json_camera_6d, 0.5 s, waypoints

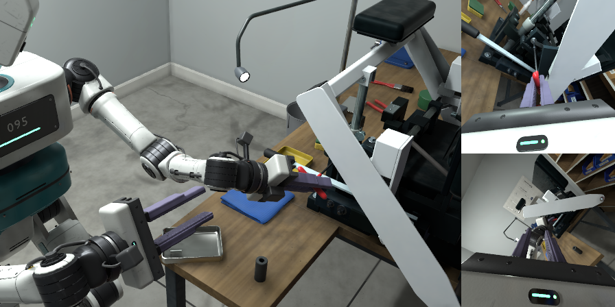R -52 86 835, 68 -34 65, 28 94 20, 36. L 205 70 1096, 87 12 48, 47 -48 -74, 10. Camera 1632, 4 -82 -57
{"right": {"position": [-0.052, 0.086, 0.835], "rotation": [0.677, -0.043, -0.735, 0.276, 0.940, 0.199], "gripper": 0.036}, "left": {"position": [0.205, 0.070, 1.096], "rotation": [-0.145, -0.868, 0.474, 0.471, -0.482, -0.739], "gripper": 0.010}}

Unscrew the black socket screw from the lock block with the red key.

{"right": {"position": [-0.052, 0.086, 0.835], "rotation": [0.678, -0.043, -0.734, 0.275, 0.940, 0.200], "gripper": 0.036}, "left": {"position": [0.207, 0.067, 1.095], "rotation": [-0.250, -0.696, 0.674, 0.328, -0.715, -0.617], "gripper": 0.000}}
